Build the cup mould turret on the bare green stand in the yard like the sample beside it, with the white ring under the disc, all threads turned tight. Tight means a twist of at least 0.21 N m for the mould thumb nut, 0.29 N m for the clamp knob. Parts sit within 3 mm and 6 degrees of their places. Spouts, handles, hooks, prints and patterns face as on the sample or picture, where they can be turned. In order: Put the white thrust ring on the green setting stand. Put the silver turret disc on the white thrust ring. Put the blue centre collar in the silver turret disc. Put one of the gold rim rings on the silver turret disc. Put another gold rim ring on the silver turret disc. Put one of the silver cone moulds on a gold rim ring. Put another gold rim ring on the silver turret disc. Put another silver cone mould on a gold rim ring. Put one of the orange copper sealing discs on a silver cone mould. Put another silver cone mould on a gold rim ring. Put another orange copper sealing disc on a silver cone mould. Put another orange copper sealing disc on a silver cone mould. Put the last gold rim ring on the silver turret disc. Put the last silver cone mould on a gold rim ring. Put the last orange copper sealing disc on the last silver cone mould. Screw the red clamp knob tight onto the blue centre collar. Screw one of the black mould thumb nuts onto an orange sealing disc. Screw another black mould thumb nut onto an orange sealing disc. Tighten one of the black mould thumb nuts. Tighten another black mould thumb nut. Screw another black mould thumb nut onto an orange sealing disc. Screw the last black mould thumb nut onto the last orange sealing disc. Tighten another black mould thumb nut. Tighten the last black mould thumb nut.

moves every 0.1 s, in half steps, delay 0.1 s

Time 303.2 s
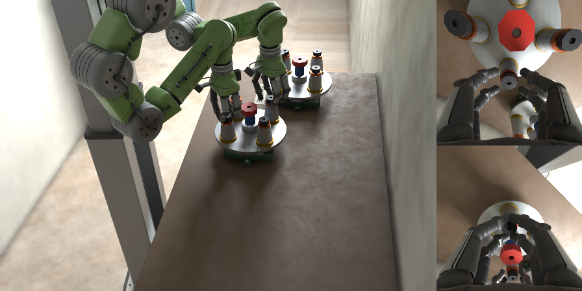C539 R487706534500600500472500596000t519495646i518506646m482504646r482497646e436668482 L521707554500600500425500566035t519525647i518475647m482474647r482525647e458666593

R499500498500616500500e501504502 L499500514500380500500
R499500498500616500500 L495500518500386500500
R499498498500616500500e500498500 L490498519500396500500e488510508
R499498498500616500500e500496500 L491498514500426500500
R499500498500616500500 L492500507500456500500
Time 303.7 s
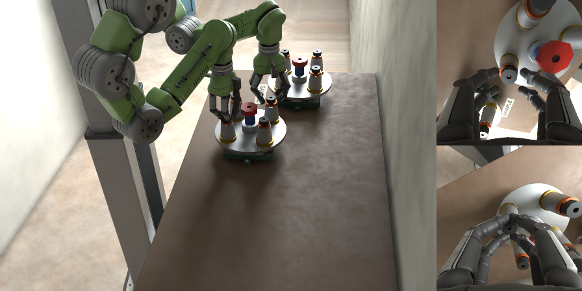C539 R487706534500600500567500574000t519495646i518506646m482504646r482497646e436669482 L520706557500600500403500475035t519525647i518475647m482474647r482525647e456669594

R499500498500610500500e500504500 L496500501500482500500
R499498498500600500500
R499498498500572500500
R499498498500542500500
R499498498500518500500
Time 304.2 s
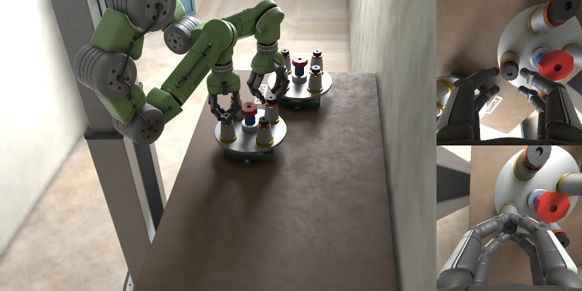C539 R487706534500600500600500502000t519495646i518506646m482504646r482497646e436670482 L519707558500600500407500463035t519525647i518475647m482474647r482525647e456670594

Rt499506497i500491496m500490496r500509496
Rt499507497i500490495m500489495r500510495
Rt499508496i500488494m500488494r500512494
Rm500487494 L499500498500502500500t500497500i500503500m500503500r500497500
R499500498500498500500t499504497i500493496m500493496r500506496 L500500500500520500500t500495500i500505500m500505500r500495500
R499500498500496500500t499495499i500504499m500505499r500495499 L504500502500540500500t500495500i500505500m500505500r500495500
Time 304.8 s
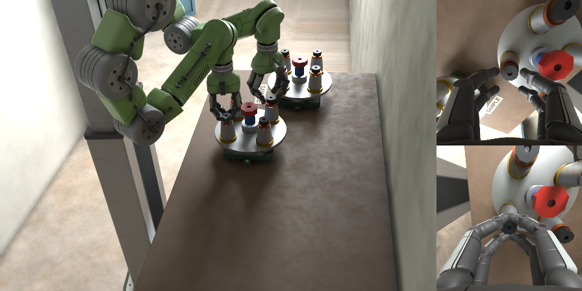C539 R487706534500600500600500497000t519494646i518505646m482504646r482497646e437671482 L519707558500600500406500465032t519524647i518476647m482476647r482524647e456670594

R499498498500494500500t499490500i500511500m500512500r500488500 L507500502500548500500t500495500i500505500m500505500r500495500
R497498500500490500500t499489501i500512501m500514501r500487501 L506498500500542500500t500495500i500506500m500505500r500495500
R497498500500470500500t500491501i500511501m500513501r500487501 L503498500502526499500t500499500i500501500m500505500r500495500
R497500500500446500500t500496501m500505501r500493501 L502500499502512499500t500500499i500500499m500505500r500495500
R500500500500416500500t500499500i500501500m500501500r500499500 L500500500m500505500r500495500
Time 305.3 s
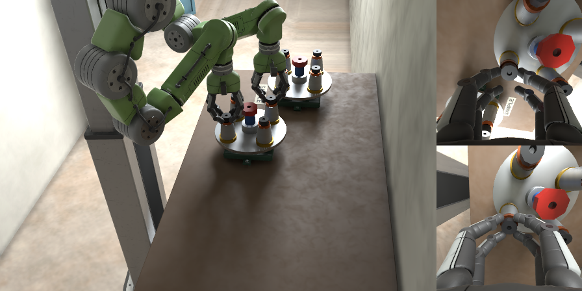C539 R487706534500600500599500512020t518482647i518518646m482518647r482483647e436670482 L520707558500600500400500496026t519521647i518479648m482483647r482517647e457668594

R500500500500396500500t500501500 Lm500505500r500495500
R500498500500386500500m500499500e492474494 Lm500505500r500495500e500502500
R498498501500384500500i500499500 L500498500500502500500m500505500r500495500
R498500501500384500500 L500498500m500505500r500495500
R498502501500384500500 Lm500505500r500495500
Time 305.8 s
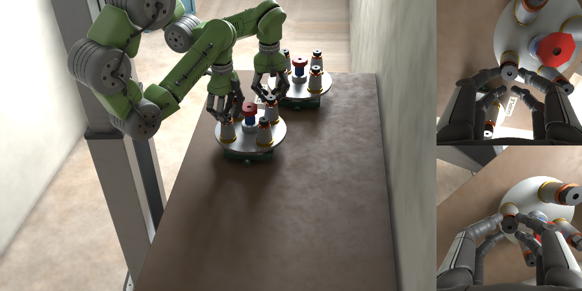C539 R487706534500600500550500587019t518483647i518518646m482517647r482483647e435664481 L521707558500600501400500498027t519521647i518479647m482490647r482510647e457668593

R500498500500384500500 Lr500497500
R500498500500384500500e497494497 L498500501500502500500t500488496i500517494m500516492r500485492
R500500500500384500500 Lt500479492i500530487m500527483r500473483
R498500501500384500500e500502500 L500500500500506500500t500483493i500525489m500522486r500477486
R497498500500384500500e500504500 L504498499500526500500t500482493i500526489m500523486r500477486
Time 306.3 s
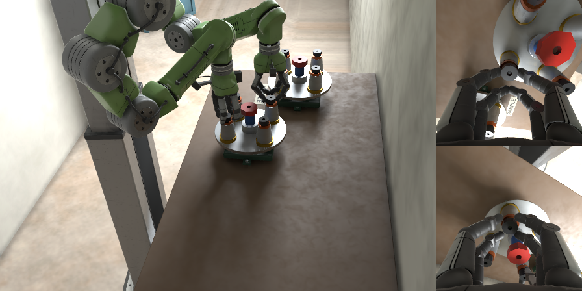C539 R487706534500600500452500588019t518483647i518517646m482517647r482483647e435662480 L521707558500600501400500499022t519519646i518481646m482495646r482505645e457669593

R498498501500384500500 L507498499500554500500i500526488m500524486r500476486
R500500500500384500500e500498500 L512498495500586500500t500481492i500527488m500525485r500475485
R499502498500384500500 L515498492500610500500t500480492i500528488
R500500500500384500500e500504500 L515498490498620501500t500479491i500530486m500527483r500472483
R497500500500384500500 L512498487498622501500t500476488i500534482m500531479r500469479
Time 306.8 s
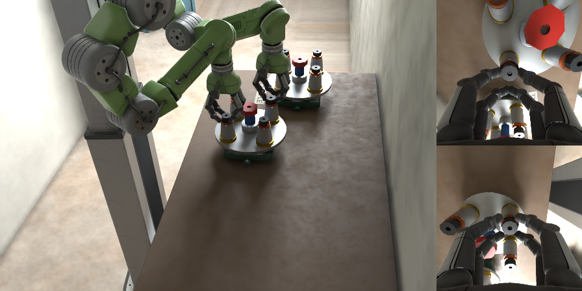C539 R487706534500600500400500505019t518483647i518517646m482517647r482483647e434662480 L523707557500600501420500561022t519519646i518481646m482495645r482505645e459665592

R498498501500384500500e500502500 L508500482500622500500t500473487i500538479m500534476r500466476e506490498
R497498500500384500500 L504498480499622498500t499470484i500541475m500537471r500463471
R498498501500390500500e500504500 L501498480500622500500
R500498500500400500500 L497498481500622500500
R500500500500428500500e500504500 L493498483500624500500t500470484r500463472
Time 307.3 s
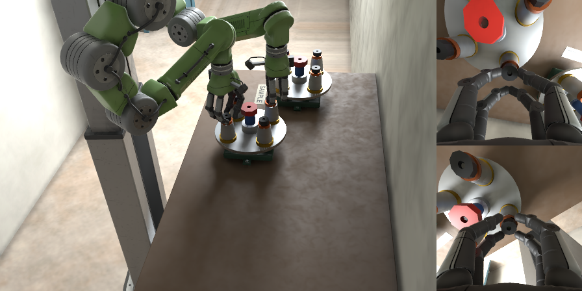C539 R487706534500600500441500419019t518483647i518517646m482517647r482483647e435661481 L525707553500600501515499599021t518518646i518482646m482495645r482505645e461661591

R499500498500458500500 L490498482498624501500
R498500501502482499500 L487498485500622500500
L484498488500622500500
L481498493500622500500e490498506
R499500498 L480498496500622500500e488504508
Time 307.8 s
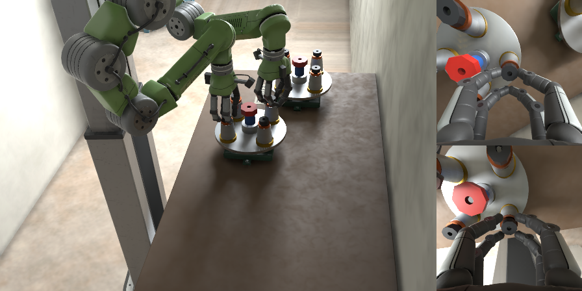C539 R487706534500600500466500406019t518483647i518517646m482517647r482483647e434662480 L522707549500600501595500533021t518518646i518482646m482495645r482505645e459657592

L482498500500622500500e487504509
L480498504500622500500e487502509
L481498509500622500500e487504509
L484498512500622500500e487500509
L488498513500618500500e487500509
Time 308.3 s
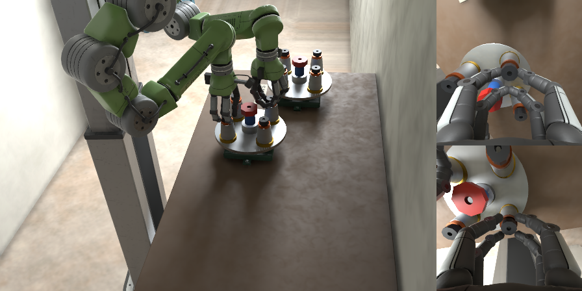C539 R487706534500600500466500406019t518483647i518517646m482517647r482483647e434662480 L517707550500600500574500433021t519519646i518481646m482495645r482505645e455658594

L491498514500606500500e488496508
L494498511500576500500e493500504
L494498505501546502500e497502503
L494498502500522500500e498504501
hold
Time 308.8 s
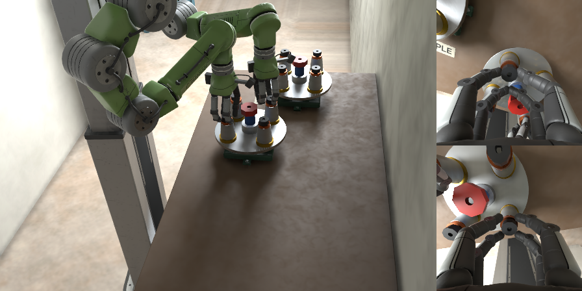C539 R487706534500600500466500406019t518483647i518517646m482517647r482483647e434662480 L516707553500600501516501401021t520518646i518481646m482495645r482505645e454658595

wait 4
Lt499471485i501542474
hold
hold
L497498503499522498500
L497498505500540500500
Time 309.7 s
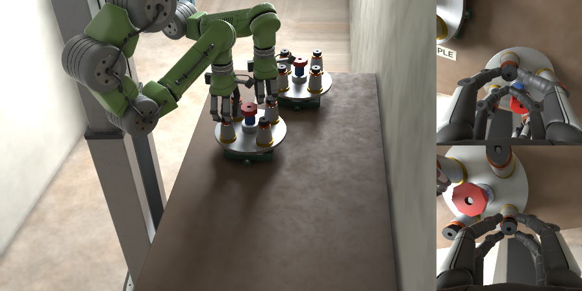C539 R487706534500600500466500406019t518483647i518517646m482517647r482483647e434662480 L516707553500600500514500401021t519518646i518481646m482495645r482505645e454658596

L497498505500540500500e497498503
L498498504499530498500
hold
Li501542474
Li501542473
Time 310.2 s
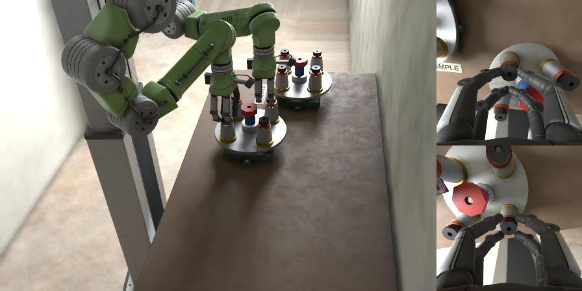C539 R487706534500600500466500406019t518483647i518517646m482517647r482483647e435662480 L516707554500600501489501401021t520518646i518481646m482495645r482505645e453657596

Li501542473
Li502542473
Li502542473
Li502542473
Li502542473
Li502542473
Li502542473
Li502542473
Li503542473
R497498503500498500500t500505500i500496500m500495500r500505500 Lt498482492i502528486m500525485r500475485
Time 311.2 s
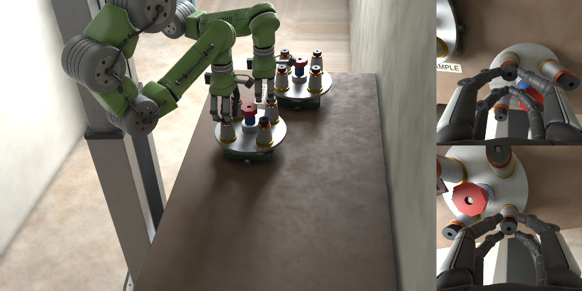C539 R487706534500600500466500406019t518483647i518517646m482517647r482483647e435662480 L516707554500600501489501401021t520518646i518481646m482495645r482505645e453657596

R497498503500494500500 Lt500497499i500505498m500505498r500495498
R497500500500492500500t500505500i500496500m500495500r500505500 L497500500500500500500t500501500i500499500m500499500r500501500
R497500500500492500500t500505500i500496500m500494500r500505500 Lt500502500i500499500m500499500r500501500
R498500501500494500500t500505500i500496500m500495500r500505500 Lt500502500i500498500m500499500r500501500
Rt500501500i500496500m500494500r500506500 L500498500t500502500i500498500m500498500r500502500
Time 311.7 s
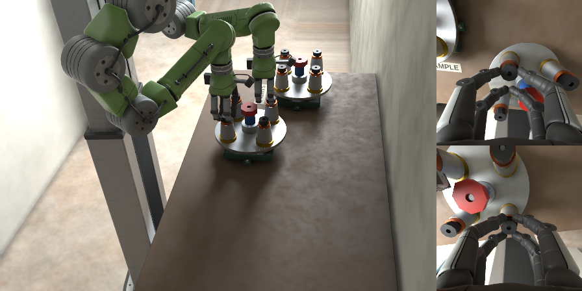C539 R487706534500600500471500404007t518490647i518512647m482510647r482489647e435662480 L516707554500600501490501401026t520520646i518479647m482493646r482507646e453657596

R500500500500502500500i500500501m500494500r500506500 L501492502t499507500i500493500m500490500r500510500
Rt500504498i500495498m500495498r500505498e500498500 L503480503m500484500r500516500e503500497
R499500498500512500500t500508497i500490496m500491495r500509495 L506472510t498504501i500497500e505498496
R500500500500534500500t500509496i500489495m500490494r500510494e499500498 L522468526t499499501i500501500r500510501e509496492
R500500500500564500500t500508497i500492496m500492496r500507496e500498500 L540466545i500503500e515494490
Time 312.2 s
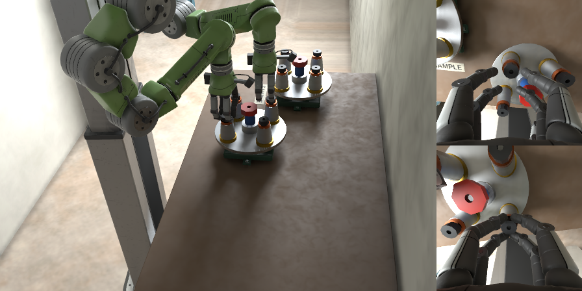C539 R487706534500600500461500408003t519491647i518510646m482507646r482494646e435662480 L518702556500600500489500401037t519527647i518473647m482478646r482522646e454657595

R500498500500592500500r500505497e500496500 L557470565e523494487
R500498500500610500500r500505498e500496500 L563478572500502500500m500499501e529490488
R500498500500616500500i500491496m500491496r500507497 L558490566
R500498500500618500500t499508496i500490496m500490495r500508496 L545500551500502500500
R500498500500618500500t499508496i500489495m500488494r500510495 L528508534
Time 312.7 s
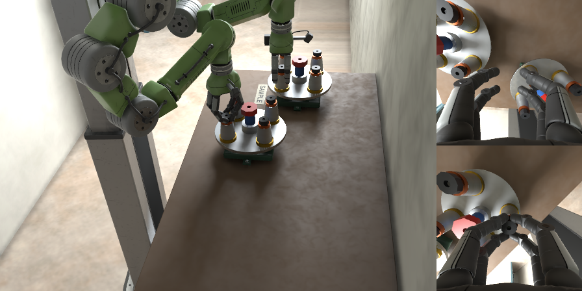C539 R487707534500600500403500475000t519492646i518509645m482506646r482493646e435663480 L532698572500600499488499401033t519525647i518476647m482476647r482524647e461655593

R499498498500618500500i500490496 L514508519
R497498500500620500500r500511495
R497498500500620500500t500507497i500492497
R497498500501618502500e504512505 L499500498
R497498500501618502500e503502503
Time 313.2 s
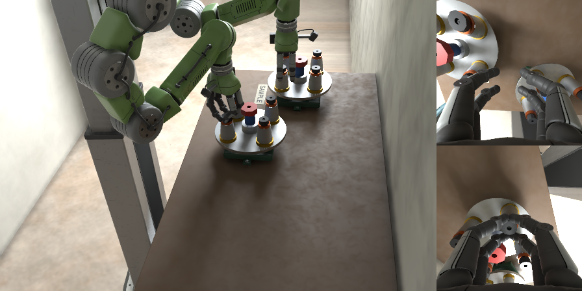C539 R487707534500600500430500572000t519493646i518507645m482506646r482494645e436669482 L534699575500600500488500401033t519525647i518476647m482476647r482524647e462655592

R497498500498618501500e501498502
R497498500498618501500e501498502 L497498500
R497498500500618500500e500498500
R497498500500618500500e499500498
R497498500500618500500e500500500
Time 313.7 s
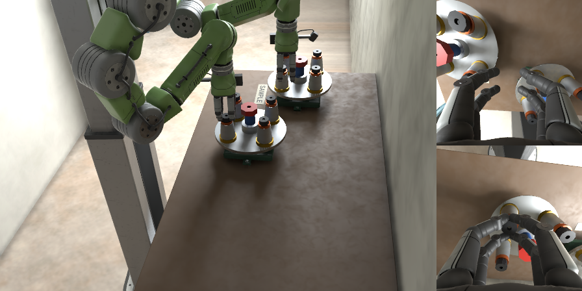C539 R487707534500600500526500597000t519493646i518507645m482506646r482494645e436669482 L534699575500600500488500401033t519525647i518476647m482476647r482524647e462656592

R497498500500620500500e500500500
R497498500500620500500e499500498
R498498501500616500500e500500500
R498498501500610500500
R497498500500592500500t499505498i501495498m500489495r500508497
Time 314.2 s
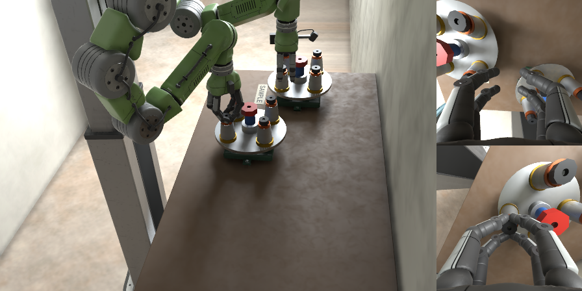C539 R487707534499600500596501528000t519493646i518507645m482506646r482494645e436669482 L534699575500600500488500401033t519525647i518476647m482476647r482524647e462656592

R498498501499564498500t499504499i501497499m500491496r500506498
R498498501499536498500t499504498r500506497
Rt500506497m501489494r500507496
Rt500507497i501495498m501488494r500509496
Rt500507497i501494497m501486493r500510495
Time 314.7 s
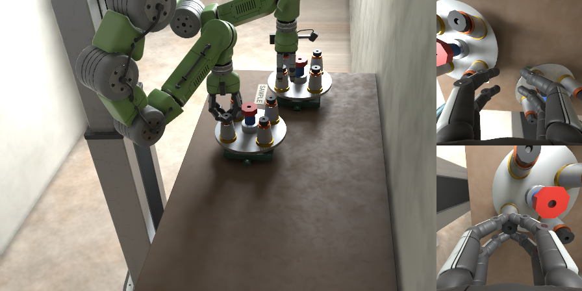C539 R487707534500600500600500497000t519493646i518507645m482507646r482494645e437671482 L534699575500600500488500401033t519525647i518476647m482476647r482524647e462656592

Ri501494497
Rt500504498i500496498m500492496r500506497
Rt500501500i500499500m500499500r500501500
R498498501500498500500t500499500i500501500m500501500r500499500
R498498501500496500500t500498500i500502500m500502500r500498500
R498500501500484500500t500498500i500503500m500502500r500498500
R497500500500462500500t500497500i500503500m500503500r500497500e496490495
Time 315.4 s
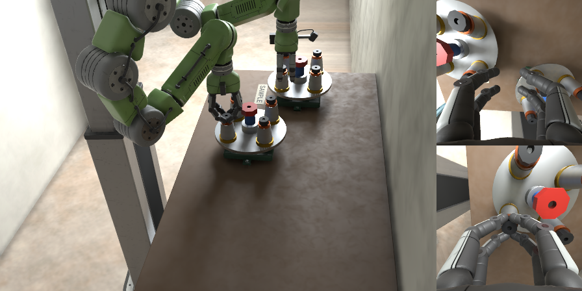C539 R487707534500600500600500502002t519491646i518508645m482509646r482493645e437671482 L534699575500600500488500401033t519525647i518476647m482476647r482524647e462656592

R497500500500436500500t500492500i500510501m500509500r500490500
R497500500500408500500t500487500i500517501m500516500r500482500
R498502501500390500500t500487500i500518500m500515500r500482500
R500500500500382500500i500509500m500509500r500490501
R500500500500380500500
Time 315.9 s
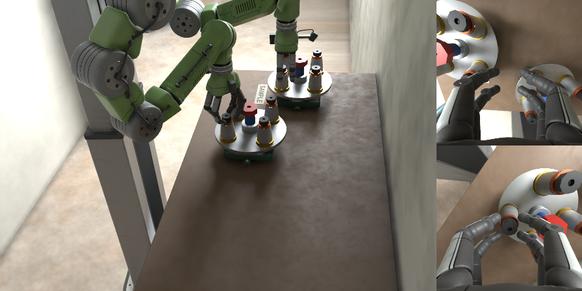C539 R487707534500600500568500574034t519476646i518526646m482524646r482475646e436667481 L534699575500600500488500401033t519525647i518476647m482476647r482524647e462655592

R499498498500380500500i500499501
R497500500500380500500
R497500500500380500500
R500500500500380500500e497490497
R500498500500380500500e499500498
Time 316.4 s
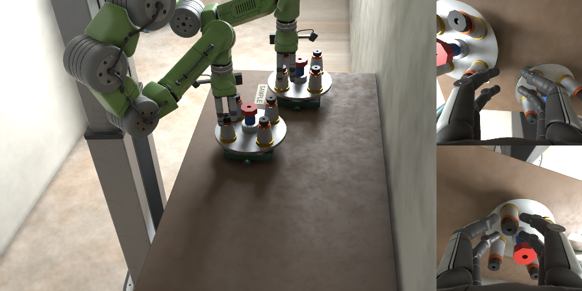C539 R487707534500600500469500595035t519475646i518525647m482525646r482475646e435662480 L534699575500600500488500401033t519525647i518476647m482476647r482524647e462655592

R500498500500380500500
R498498501500378500500e499496498
R498500504500380500500e500502500
R498500510500380500500
R495500515500382500500e510498502
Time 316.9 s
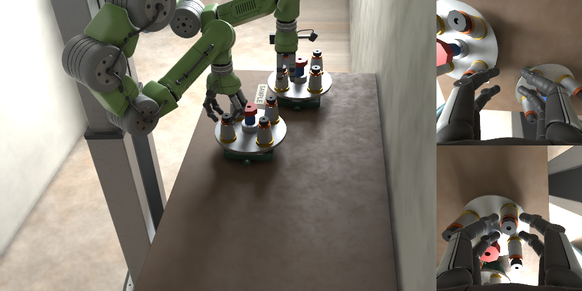C539 R487707535500600500402500519034t519475646i518525647m482525646r482475646e435662481 L534699575500600500488500401033t519525647i518476647m482476647r482524647e462656592

R489500518500388500500e508498501
R486498518502406499500e507504499
R488498511500436500500e503500497
R493500504500464500500e502500499
Re499498498
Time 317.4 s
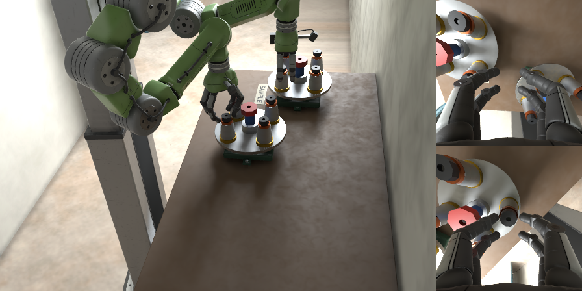C539 R484707538500600500413500451034t519475646i518525647m482525646r482475646e437662480 L534699575500600500488500401033t519525647i518476647m482476647r482524647e462656592

hold
hold
R503500503500530500500t500504500i500495500m500496500r500504500
R507500505500558500500r500505500
R510498505500568500500t500504500i500495500m500496500
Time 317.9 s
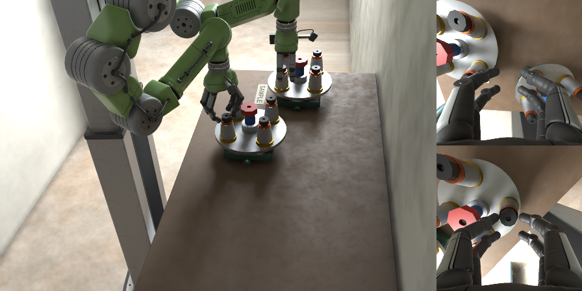C539 R485707538500600500406500467029t519478646i518522647m482523646r482477646e437663481 L534699575500600500488500401033t519525647i518476647m482476647r482524647e462656592

R508498501500558500500t500504500i500495500m500496500r500505500
R506500500500536500500t499500500i500499500m500496500r500505500
Rm500496500r500505500
R498500501500504500500m500496500r500505500
Rt500499500m500496500r500505500
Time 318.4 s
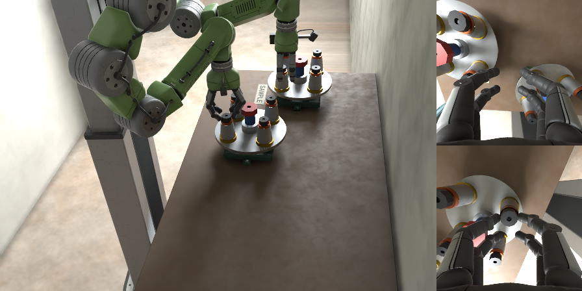C539 R487707539500600500400500495027t518478647i518521647m482517646r482484646e438665483 L534699575500600500488500401033t519525647i518476647m482476647r482524647e462656592

Rm500496500r500505500
R500500500500500500500m500496500r500505500
Rm500496500r500505500
Rm500496500r500505500
R497498500500502500500m500496500r500505500
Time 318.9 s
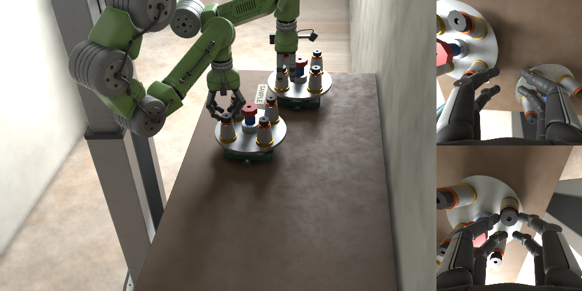C539 R487707539500600500400500496028t518478647i518521647m482512646r482491647e438665483 L534699575500600500488500401033t519525647i518476647m482476647r482524647e462656592

Rm500496500r500505500
R500500500m500496500
R500500500500504500500m500496500
R503500500500524500500i500498500m500497500
R507500499500550500500t500512496i500482493m500484492r500517491
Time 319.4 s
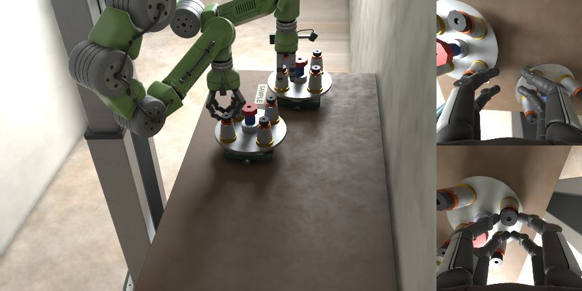C539 R487707539500600500400500503027t518478647i518521647m482508647r482494647e438665483 L534699575500600500488500401033t519525647i518476647m482476647r482524647e462656592

R513500497500578500500t500524490i500466483m500469480r500532479
R514498495500600500500t500531484i500457473m500460469r500541467
R515498492499610498500t501528485i500458474m500461470r500540468e502510509
R514498488499612498500t501529485e498502504
R509498486499612498500e496500501
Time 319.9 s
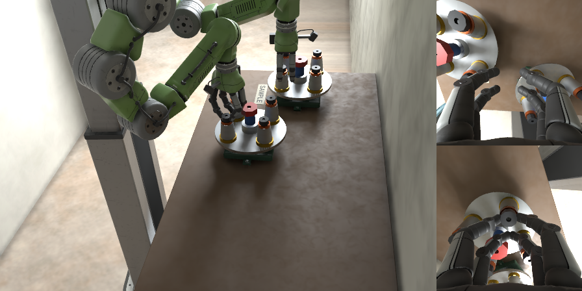C539 R490707537500600500435500576021t517482645i518518646m482506645r482497646e439668485 L534699575500600500488500401033t519525647i518476647m482476647r482524647e462656592

R508498485500612500500t502528486e494500500
R504498483500612500500e493498498
R500498482499612498500e490500495
R490498482498608501500i499457473e488500492
R481498485498596501500
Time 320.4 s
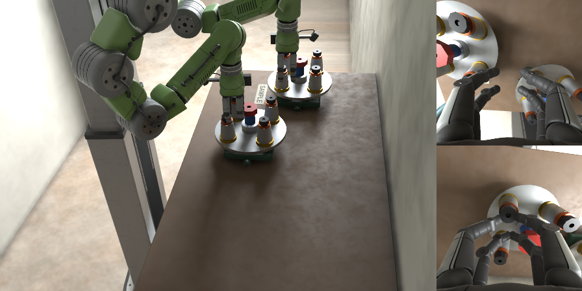C539 R494707533501600500524499597018t516483645i518517646m482506645r482497646e437668485 L535699575500600500488500401033t519525647i518476647m482476647r482524647e462656592

R476498491500570503500
R473498500500542503500i500462475
R474498507500518503500
hold
hold
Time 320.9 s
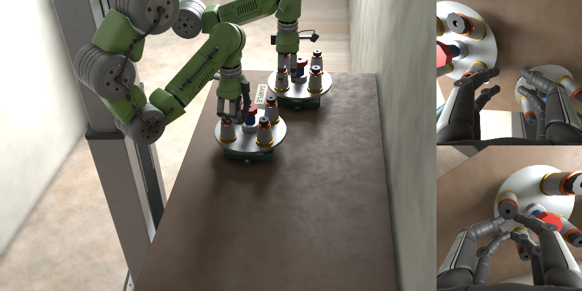C539 R494707530502600500556499583011t516488644i518514646m482506645r482497646e436670484 L535699574500600500488500401033t519525647i518476647m482476647r482524647e461656592

Rt503521487m500462472r500539470
R475498511500498506500t502514492i500472484m500473482r500527481
R475498511500496506500t502500499i500493496m500498496r500501496
R475498514500490506500t502489502i500509501m500517501r500481501
R470498518501470504500t503488502i500511500m500519501r500479501
R472500519500446503500t503490501i500510500
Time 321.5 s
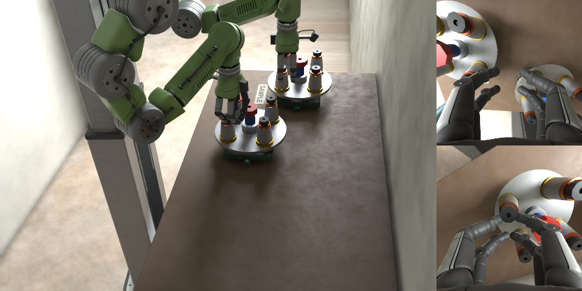C539 R490707532501600500549499587028t517478646i518522647m482517646r482484646e436669483 L534699574500600500488500401033t519525647i518476647m482476647r482524647e461656593

R478502514498418501500i500506500m500508501
R484502509498400501500t500499500i500501500
R498500507501390502500
R509500508501388502500t499502500i500498500e503476503
R513500512500394500500t500501500
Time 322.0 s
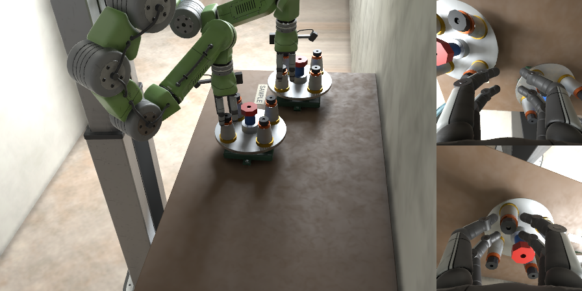C539 R488707535500600500467500594036t518474646i518526646m482525647r482475646e436665482 L534699575500600500488500401033t519525647i518476647m482476647r482524647e462656592

R510498518500406500500
R505500517500432500500
R501498510502460499500
R498498504502482499500
hold
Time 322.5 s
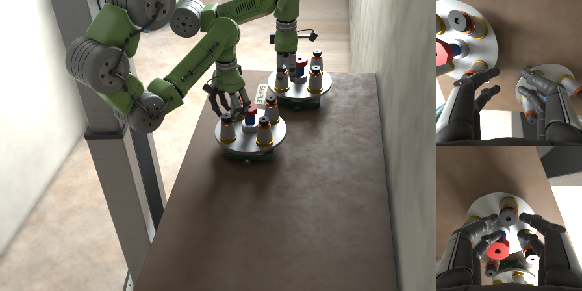C539 R490707538500600500424500565035t518475646i518525646m482525647r482475646e438662484 L534699575500600500488500401033t519525647i518476647m482476647r482524647e462655592

R499500498
hold
Rt500502500i500498500m500497500r500502500
R498498501500498500500t500504500i500496500m500495500r500505500
R498498501499496498500t500504500i500496500m500495500
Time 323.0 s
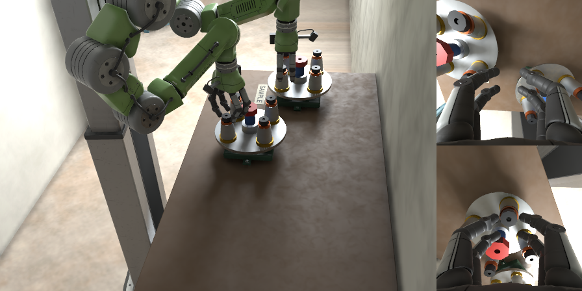C539 R490707538500600500423500564031t518476646i518524646m482523647r482477646e438662484 L534699575500600500488500401033t519525647i518476647m482476647r482524647e462655592

R497500500499494498500t500504500i500496500m500495500r500505500
R497500500500494500500t500504500i500496500m500495500r500505500
Rt500499500i500496500m500495500r500505500
Rt500499500i500501500m500495500r500505500
Rm500495500r500505500
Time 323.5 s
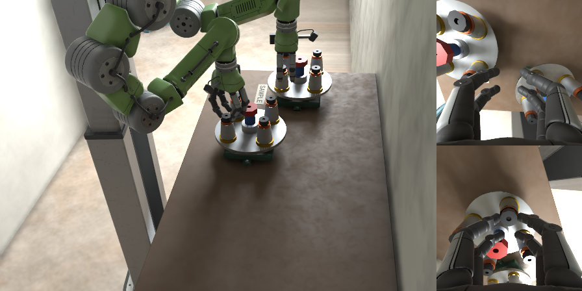C539 R489707538500600500421500562027t518478647i518521647m482516647r482484647e438662484 L534699575500600500488500401033t519525647i518476647m482476647r482524647e462655592

R500500500500502500500m500495500r500505500
Rm500495500r500505500
Rm500495500r500505500
Rm500495500r500505500
R497500500500502500500m500495500r500505500
